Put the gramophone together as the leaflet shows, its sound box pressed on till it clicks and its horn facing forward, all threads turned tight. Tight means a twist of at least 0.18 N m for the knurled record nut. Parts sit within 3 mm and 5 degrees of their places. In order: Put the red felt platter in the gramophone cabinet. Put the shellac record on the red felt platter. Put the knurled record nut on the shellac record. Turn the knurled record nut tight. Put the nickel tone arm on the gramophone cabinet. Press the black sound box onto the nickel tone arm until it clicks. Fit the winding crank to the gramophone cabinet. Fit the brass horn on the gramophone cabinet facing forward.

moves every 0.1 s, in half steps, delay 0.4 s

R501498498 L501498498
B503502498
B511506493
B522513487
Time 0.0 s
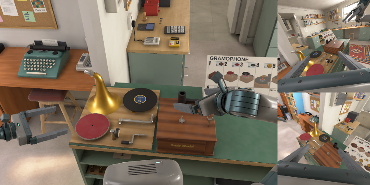C541 R538669432460558571587499550128e638671389 L409697438582526551552506415128e350735339

B534519481
R494502505 B543524476
B550528471
B555530468
B558531466
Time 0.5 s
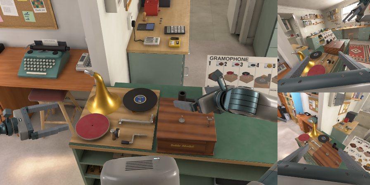C541 R538669438462558572588499547128e636672392 L409697448583526549549506413128e346735353

B557531467
B554530468
B549527471
B542523476
B532518481
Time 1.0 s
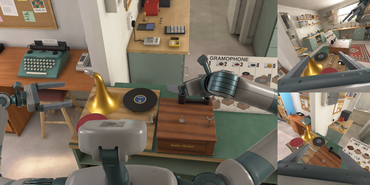C541 R535669460471558576593499536128e628671403 L409697486589526539539505408128e335735397

B522512487
B510506494
hold
hold
hold
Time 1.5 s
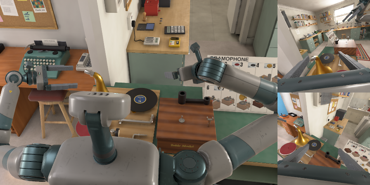C541 R535669476477559578596499529128e623671410 L411697512591526531531505405128e330735428

hold
hold
hold
hold
hold
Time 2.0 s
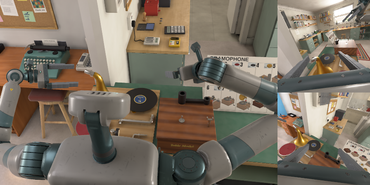C541 R535669475477558578596499528128e623671411 L411697511591526531531505405128e330735429

hold
hold
R478518500497494498500 L509514494500504507500
R455538498493488493500 L520530489501508516500
R425564500488480489500 L532550485501514527500
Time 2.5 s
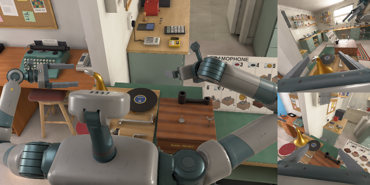C541 R535669476477558578596499528128e623671411 L411697511591526531531505405128e330735429

R404582502483474486500 L537564482502520536500
R390592502481472485500 L536572479502522540500
R385596501482470483497 L533578477502524543497
R385598498481470482500e421524604 L526578472502522543500
R385598498481468482500 L519578472502522543500
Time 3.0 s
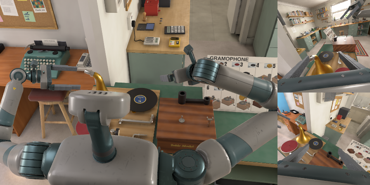C541 R526677476474564573593496537128e618673419 L415703510590536526524509403128e331733432

R385598498481468482500 L510576471502522543500
R385598498480468484500 L502576472501524544500
R386598500481468485500 L495576472501524544500
R387598498481470485500 L488572472499524543497
R387598498481470485500 L482570470499522543500
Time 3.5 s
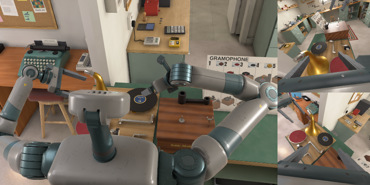C541 R503697477469576557583492556125e602677440 L421719506579560513506515401125e332728437

R387598498482470483497 L474568470499522543500
R389598499482468483500e393542557 L465564469499522543500e504474519
R389596499481468485500 L459562472498522545500e495462518
R391596500481468485500 L452556472497522544500e487450515
R392596499481470485500 L446556473497522544497e487446515
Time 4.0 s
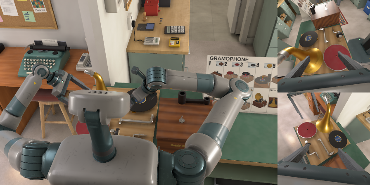C541 R481716477468586540568492573124e582686456 L418734500559580502486513402122e334725442

R392596499482470483500 L447562475497520539500e483448508
R395596498482470483500 L450570478498516535500e488462504
R403598499483472486500 L465570483497512525500
R421598499486478488500 L479564488
R448590498490486493500 L493542493
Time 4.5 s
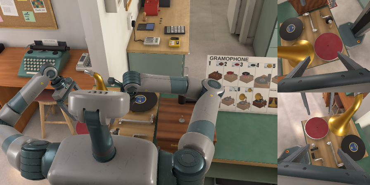C541 R459736478472594521550495586122e559694465 L409746496533594494468505405119e331716444

R474576499497492498500 L501522496
R491550499
L504500498
hold
R501500498500500500500
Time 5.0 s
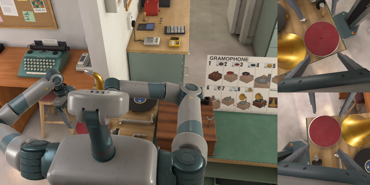C541 R444755478478597509537500593122e543702468 L404758494522597491463500407119e330715443

hold
hold
hold
hold
R502496497 L502496497
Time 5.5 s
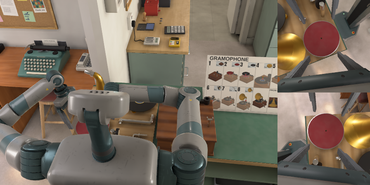C541 R444758478478597509537500593122e543705467 L404758494522597491463500407119e330715443

R503496495
L502496497
R502496497 L502496497
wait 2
R501512498 L501510498
R501526498 L501524498
R500538500 L501538498
R500540500 L501540498
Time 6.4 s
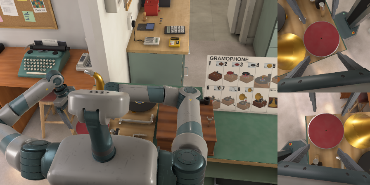C541 R444758478478597509537500593122e543704467 L404758493522597491463500407119e330715443

R501530498 L501530498
hold
hold
R501500498
hold
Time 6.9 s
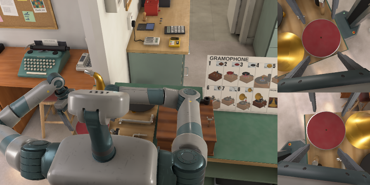C541 R443763478478597508537500593122e543708466 L404763493522597491463500407119e330717442

R501498498502500501464 L499498497500498500467
R501498498
hold
hold
R496496502502502501500
hold
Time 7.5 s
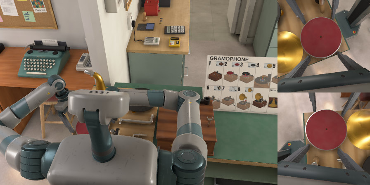C541 R443765478477597509537500593108e543709466 L404765494522597491463500407097e329717441

hold
hold
R496472502 L509474494
R499448502 L512450494
R507416500 L520418492
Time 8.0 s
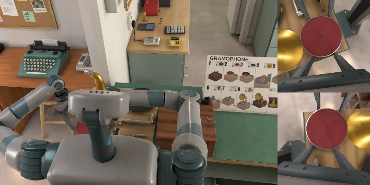C541 R444765477478597508537500593088e543709466 L403765494522597492465500406087e329717441

R523400499 L536402491e514460536
R555400494 L566402485e529454554
R587412490 L600414481499504497500e546452568
R614432486 L628432476e565460579
R631448483 L643448475e577470582
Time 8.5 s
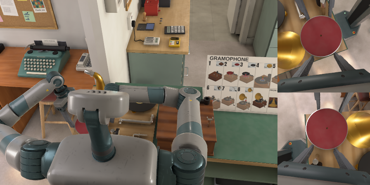C541 R445756477479597508537500593087e544703467 L404756494522597492465500406087e330714444

R636458482 L650460472e593486583
R637464480 L651464470e597482581
R638464479 L651466470e601472579
R640466480 L653466472
R640466480 L653466472
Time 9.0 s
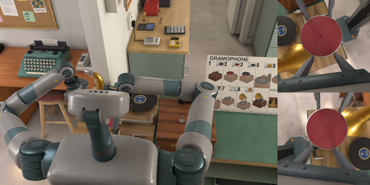C541 R467743475478597509537500593087e564696463 L426743491521597492465500406087e341706458

R642466481 L654466470
R642466481 L654466470
R640468480 L653466472
R640468480 L653466472
R639468481 L651466470
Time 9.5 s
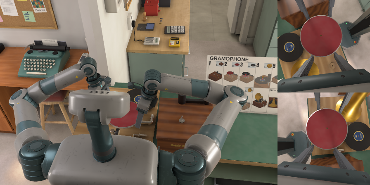C541 R495737471478597509537500593087e590693450 L454738487521597492465500406087e362701473

R637466480e596478381 L651466470
R637466480e590474375 L651466470
R637466480e583478372 L650466472
R637466480e573484373 L650468472
R636470482e558484380 L649470471
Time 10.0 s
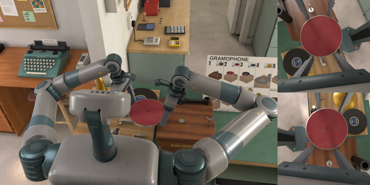C541 R523732467478597508536500593087e612690428 L482732484521597492465500406087e389697482

R626476482 L640478473
R594494487 L605494478
R552512492 L566512482
R518516498 L531516487
hold
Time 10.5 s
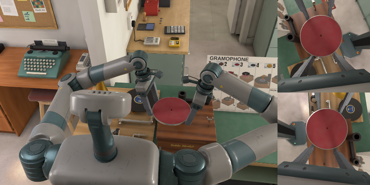C541 R551727463478597508536500593087e626686404 L510727480521597492465500407087e416691484

L507502493
hold
hold
hold
R492496502
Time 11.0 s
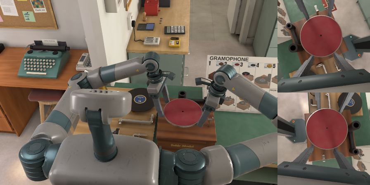C541 R558729462478597508536500593087e629686397 L517729479521597492464500407087e423692484

hold
L503496492
R489502502 L501500491498502499500
R486508500499502504500 L498506492
R486514500 L498512492
R487516501 L501514491
L503510492
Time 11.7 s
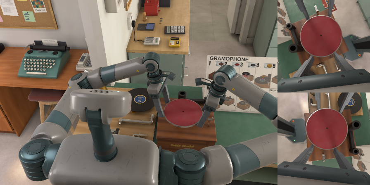C541 R559729462478597508536500593087e629686397 L518729479521597492464500407087e423692484

hold
hold
hold
hold
R492506502 L503506492
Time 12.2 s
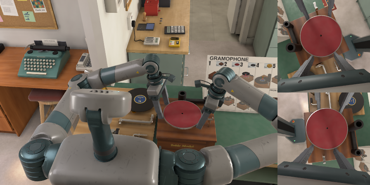C541 R558732462478597508536501593087e629687396 L517732479520598491464499407087e423693483

R492516502 L503516492
R492526502 L504526491
R492528502 L503528492
R492524502 L503524492
R492518502 L503518492
R492510502 L504510491
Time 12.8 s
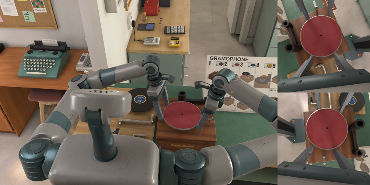C541 R558735462478597507536501593087e629688396 L517735478520598491464499407087e422695483

hold
hold
hold
R492498502503502502533 L506498492499502497533
hold
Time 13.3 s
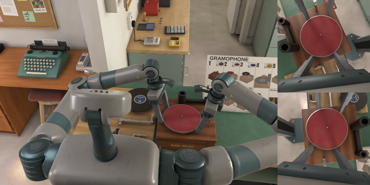C541 R558739462477597507536501593087e629690395 L517739478520598491464499407087e422697483

hold
hold
R498486499 L496488499
R501466498 L493470500
R501442503 L485448507
R496418509500498500500 L473430518500496500500
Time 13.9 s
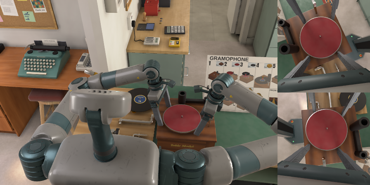C541 R557739462477597509537500593120e629690395 L518739478521597491464500407120e422698483

R481410531498494499500 L454438539500492500500
R460416562499490497500e461476602 L433470563499488502500
R439430589499486497500 L413506584501484503500
R426444607499482494500 L404530597501482503500
R422458614499482494500 L400540599501480503500
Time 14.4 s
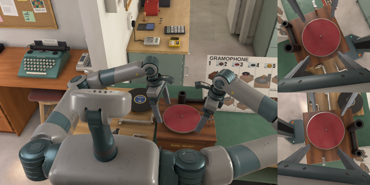C541 R557731463476597509537500593120e628687399 L516731479522597491464500407120e420692484

R420470617501480496500 L402542597502480504500
R420482617501482496500 L400542596502480504500
R418494619502482497500 L400542596502480504500
R417504620502482497500 L400542596502478504500
R417512620502480497500 L400542599502478504500
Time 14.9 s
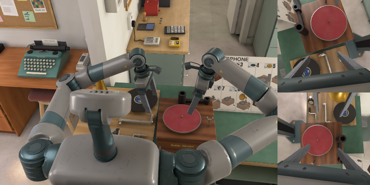C541 R546718482478597505527501596120e615683425 L499733496521598493475499403120e404694484

R418522619503480495500 L400542599502480504500
R421532618503482495500 L400542599502480504500
R424546615503482495500 L405548592502482504500
R426558612502484497500 L416558580503482502500
R435572598502486497500 L435566562502486501500
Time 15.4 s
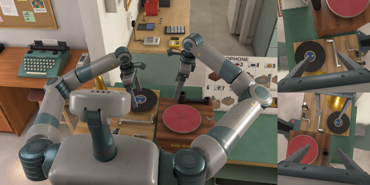C541 R530718506479598502514501599120e595682447 L480742516519598497489499401120e392697483

R445584584502488497500 L460566538
R460594562502490497500 L480554518502496501500
R474602541
R487606523
R496608509 L499502497
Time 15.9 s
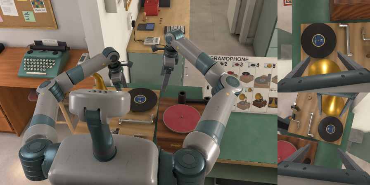C541 R516728527481598499502501600120e573684461 L464753532518598499500499400120e385701481

R498600503
R500586500503500499500 L499500497
R499564497
R499538497
hold
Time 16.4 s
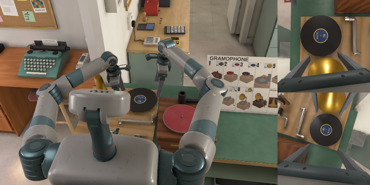C541 R511748535483598499499501600120e567694463 L462759534517598500501500400120e385703480

hold
hold
hold
hold
hold
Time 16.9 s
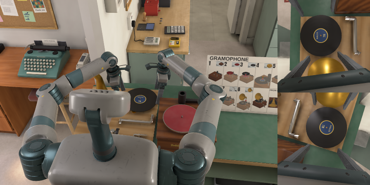C541 R511759535483599500499500600120e567698462 L462759534517598500502500400120e385703480

R499498497
hold
L498498499
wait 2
R498512496 L497512498
R497526498 L497526498
R497538498 L497538498
R496540499 L497540498e508530496
R498528499 L498528499
R499516497
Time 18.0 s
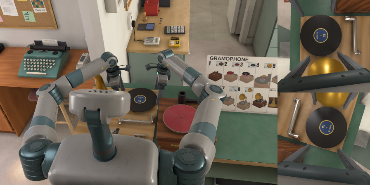C541 R511761535483599500499500600120e566699462 L462760534517598500502500400120e384704480

hold
hold
hold
R499498497502500501466 L499498497500500500466
hold
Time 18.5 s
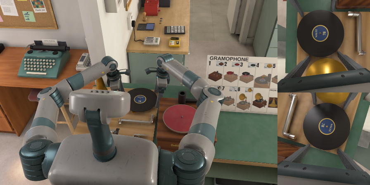C541 R510766535483599500499500600120e566702462 L462766534517598500501500400120e385707479

hold
hold
hold
hold
R496474499 L504474498
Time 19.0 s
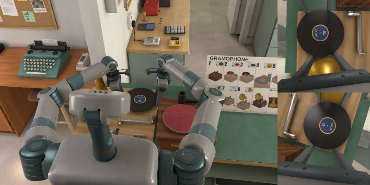C541 R511766535483599500499500600086e566702461 L461766534517599500502500400086e384707479

R496448499 L504448498
R497414498 L505414496
R496390495 L505392493
R500376490 L510378490
R507372483499500502500 L515374481
R518374466 L527374468
R531378451499502502500 L539380454500504500500
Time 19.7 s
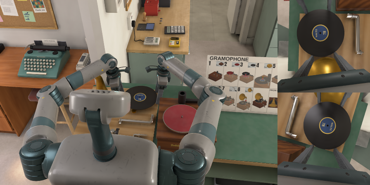C541 R511759535483599500499500600086e567697462 L461759535517599500502500400086e384702481

R548390431 L555392434500506500500
R561406411501504503500 L569406417498508499500
R574428396499506502500 L581428403499508497500e535452509
R582446384499506502500 L590446394499510497500e542454509
R585462379499506502500 L594464388
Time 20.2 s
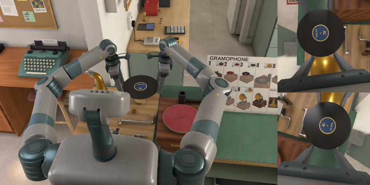C541 R514736530483599500499500600086e575686460 L465736530517599501502500400086e387690483

R588472376499506502500 L595474386498510499500
R588478376499506502500 L596480384498510499500
R586482375499506502500 L596480384498510499500
R586482375497506501500e594496395 L595482383498510499500
R586482375497506501500 L595482383
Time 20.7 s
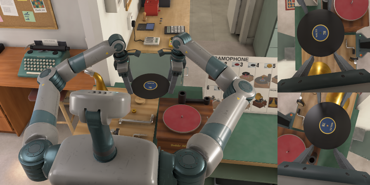C541 R530724510483599501503499600086e596684445 L480724512517599500498501400086e394682484

R586482375497506501500 L595482383499508497500
R584484378499506502500 L593486386499510497500
R573502390499506502500 L582502399
R559522410 L568522416498508499500
R536546440 L545546441
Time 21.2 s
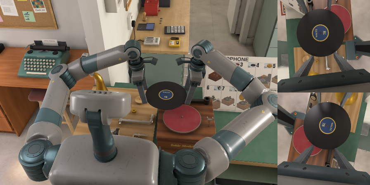C541 R548721486483599502508499600086e616683424 L499721490516599499493500400086e409680485

R515560467 L525560467
R502560487 L510562485
R496554495 L505554493
R495534497500500500500 L502536494
R495518497 L502518494
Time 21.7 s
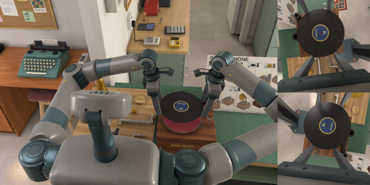C541 R562724468483598503511499599086e626685405 L513724474516599499490500401086e421682484

hold
hold
hold
hold
R491502499 L499502497
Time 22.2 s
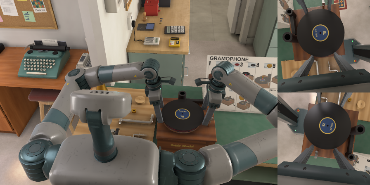C541 R563733467483599502511500599086e626688403 L513732473516599498490500401086e420687484

R490506500501500503500 L498506496
R490510500 L498512496
R490514500 L499514497
R493516500 L499516497
R493516500 L501516496
R493514500 L501516496
